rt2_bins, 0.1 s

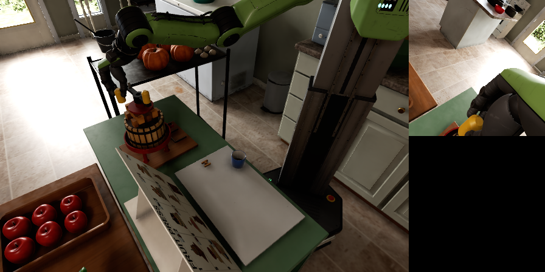R 488 -666 383, 0 0 -100, -14 -99 0, 17, tips 15 29 124, 24 60 125, 6 62 125, -10 43 56. Base. Camera 954 -190 771, -67 -29 -68, -38 92 -2

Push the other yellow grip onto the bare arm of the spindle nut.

0 127 128 128 128 128 128 251 128 128 128 128 128 128 128 128 128 128 128 128 128 128 120
